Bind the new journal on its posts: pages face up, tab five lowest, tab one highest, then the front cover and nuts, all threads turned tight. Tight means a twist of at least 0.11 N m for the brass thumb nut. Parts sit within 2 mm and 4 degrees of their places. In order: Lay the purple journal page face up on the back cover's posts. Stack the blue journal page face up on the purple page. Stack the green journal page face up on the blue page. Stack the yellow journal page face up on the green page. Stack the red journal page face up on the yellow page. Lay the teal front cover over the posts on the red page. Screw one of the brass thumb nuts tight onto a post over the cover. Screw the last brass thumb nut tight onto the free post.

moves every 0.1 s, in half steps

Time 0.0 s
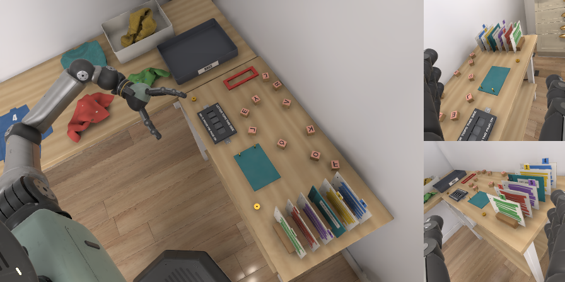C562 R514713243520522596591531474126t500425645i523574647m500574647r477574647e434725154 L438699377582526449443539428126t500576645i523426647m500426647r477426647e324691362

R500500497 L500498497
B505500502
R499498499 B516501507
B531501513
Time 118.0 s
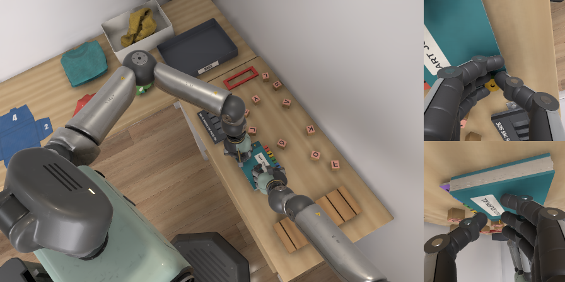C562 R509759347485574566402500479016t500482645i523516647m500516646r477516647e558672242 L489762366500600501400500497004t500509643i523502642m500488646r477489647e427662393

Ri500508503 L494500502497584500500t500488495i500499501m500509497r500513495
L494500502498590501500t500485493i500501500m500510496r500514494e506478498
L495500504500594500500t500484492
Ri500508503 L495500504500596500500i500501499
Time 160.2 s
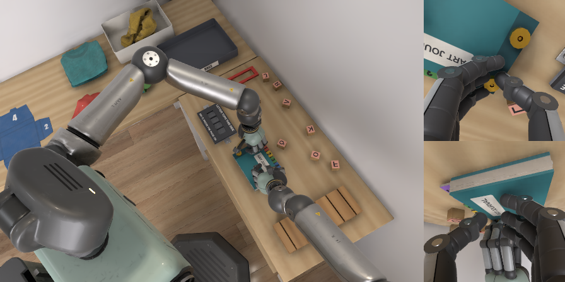C562 R509759347485574566402500479016t500482645i523516647m500516646r477516647e558672242 L501762375500600500424500565004t500509644i523502642m500487646r477488646e438652386

Ri500507502 L499498506500592500500
L501498504500594500500e507486492
L501498504500592500500e503492495
Ri500508503 L500496503498592501500e502500499
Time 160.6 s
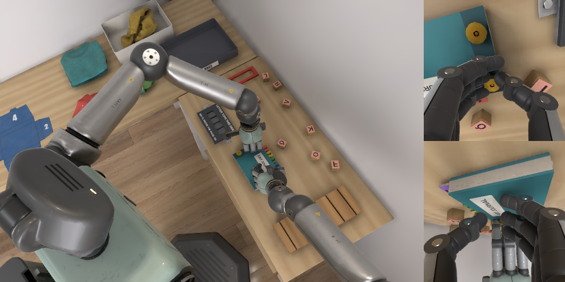C562 R509759347485574566402500479016t500482645i523515646m500516646r477516647e558672242 L500762376500600501483499599004t500509644i523502642m500487646r477489646e439648385

L502498503498592501500
L503498500500592500500e503502498
L503498500500592500500e500512503
Ri500507504 L504498499498594501500
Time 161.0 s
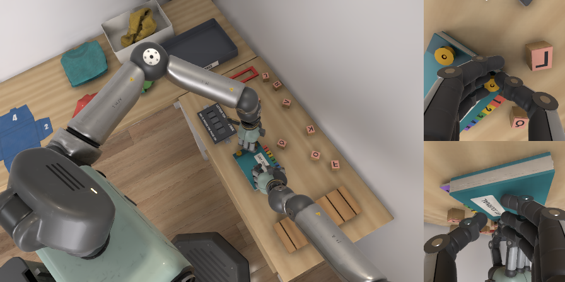C562 R509759347485574566402500479016t500482645i523516646m500516646r477516647e558672242 L501762378500600501550499586004t500509644i523502642m500488646r477489646e439649385

L504498499498592501500t500484492r500512495e509498493
L505498496500592500500e505506496
L505498496497590500500e503508498
L505498496498594501500e508504494
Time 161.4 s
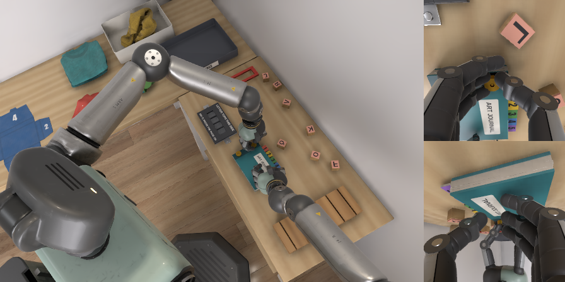C562 R509759347485574566402500479016t500482645i523516647m500516646r477516647e558672242 L502762379500600501594500535004t500509644i523502642m500488646r477489646e440649384

L503498495500592500500e508504494
L503498495500592500500e506500495
L502498493498592501500e508500494
L502498493498592501500e506506498
